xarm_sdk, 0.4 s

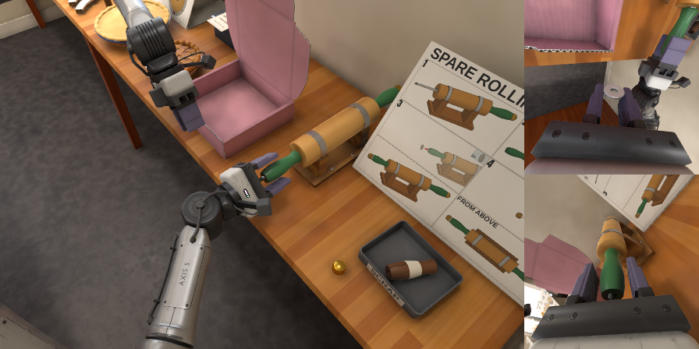R 557 -137 85, 97 26 0, 18 -68 -71, 46. L 436 21 124, 15 -55 -82, 21 -79 57, 26. Base. Camera 360 -553 683, 22 56 -80, 92 -40 -2
right.set_servo_cartesian([557.1, -136.7, 85.4, -90.1, -44.4, -74.9])
right.set_gripper_position(417)
left.set_servo_cartesian([436.5, 21.3, 124.2, 145.1, 0.0, 15.0])
left.set_gripper_position(233)
base.move(0.0, 0.0, 0.0)

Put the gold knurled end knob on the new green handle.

right.set_servo_cartesian([552.6, -161.9, 106.4, -96.9, -45.1, -69.7])
left.set_servo_cartesian([446.2, -34.9, 111.1, 145.2, -0.1, 15.1])
left.set_gripper_position(209)
